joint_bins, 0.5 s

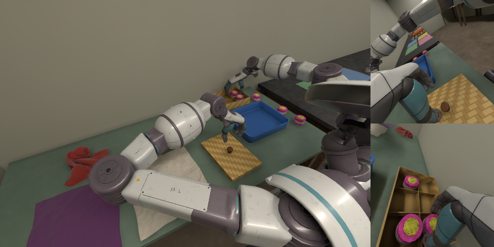R joints -48 143 71 50 135 -57 -59, 983 -312 48, 1 -1 -100, 53 85 0, 63, tips 21 14 153, 29 97 154, 5 99 155. L joints 129 55 -85 130 105 -58 -14, 531 49 142, 0 0 -100, -4 100 0, 62, tips 21 -17 153, 30 -99 155, 6 -99 155. Torso joints 280. Base. Camera 47 497 773, 70 -29 -65, -42 -90 -5

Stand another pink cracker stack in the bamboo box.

137 128 128 129 127 120 133 131 127 131 128 128 128 128 129 128 128 128 128 128 128 128 128 128 133 128 128 128 128 128 128 128 128 128 128 128 128 128
